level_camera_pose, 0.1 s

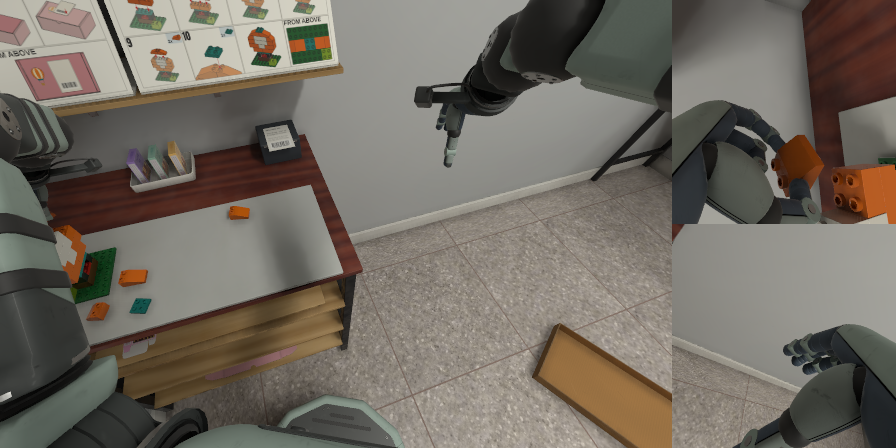R 184 294 400, 0 100 0, 14 0 99, 81, tips 13 -10 103, 18 89 104, 3 90 105, -11 90 102. L -599 444 359, -19 91 -37, 89 0 -46, 16, tips 14 -19 91, 15 -58 92, 5 -37 53, -9 -36 47. Base. Camera 1398, 0 79 61, 100 0 0
R546574350500600500514500599081t500500500i500500500m500500500r500500500 L350611340481591463589500454016t500500500i500500500m500500500r500500500 B500500500

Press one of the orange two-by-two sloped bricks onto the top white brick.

L352611339491591459598500478001t501487495i502514494
